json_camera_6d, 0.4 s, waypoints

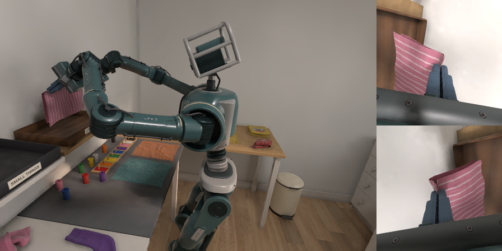R -513 -211 1019, -86 43 27, 50 84 23, 2. L -541 -142 839, -85 44 27, -51 -83 -23, 2. Base. Camera 732, 6 -93 -35
{"right": {"position": [-0.513, -0.211, 1.019], "rotation": [0.120, -0.334, 0.935, 0.495, 0.837, 0.235], "gripper": 0.002}, "left": {"position": [-0.541, -0.142, 0.839], "rotation": [-0.125, 0.336, -0.934, -0.507, -0.830, -0.231], "gripper": 0.002}, "base": [0.000, 0.000, 0.000]}

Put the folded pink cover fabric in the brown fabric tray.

{"right": {"position": [-0.616, -0.184, 1.041], "rotation": [0.120, -0.330, 0.936, 0.482, 0.844, 0.235], "gripper": 0.000}, "left": {"position": [-0.643, -0.118, 0.862], "rotation": [-0.126, 0.335, -0.934, -0.485, -0.842, -0.237], "gripper": 0.000}, "base": [0.000, 0.000, 0.000]}
